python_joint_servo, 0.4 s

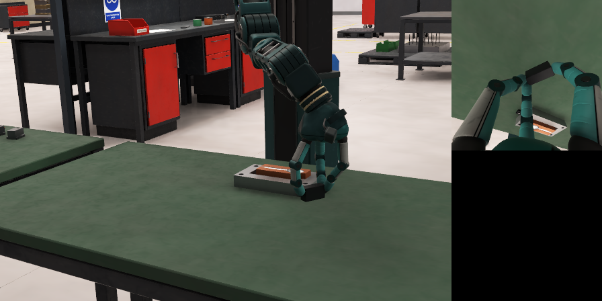R joints -70 39 50 33 -65 122, 214 535 97, 0 0 -100, 51 -86 0, 32, tips 0 -9 154, 47 27 153, -8 5 154. Torso joints 796. Base. Camera 958 1482 497, -47 -84 -26, -87 49 -4
arm.servo_j([-1.225, 0.684, 0.871, 0.579, -1.139, 2.128])
arm.gripper.move(0.032)
arm.move_thumb(0.000, -0.009, 0.154)
arm.move_index(0.047, 0.027, 0.153)
arm.move_middle(-0.008, 0.005, 0.154)
torso.move(0.796)
base.move(0.000, 0.000, 0.000)

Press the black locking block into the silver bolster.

arm.servo_j([-1.225, 0.688, 0.845, 0.583, -1.120, 2.115])
arm.gripper.move(0.017)
arm.move_thumb(0.000, -0.003, 0.151)
arm.move_index(0.028, 0.016, 0.151)
arm.move_middle(0.001, 0.000, 0.149)
torso.move(0.802)
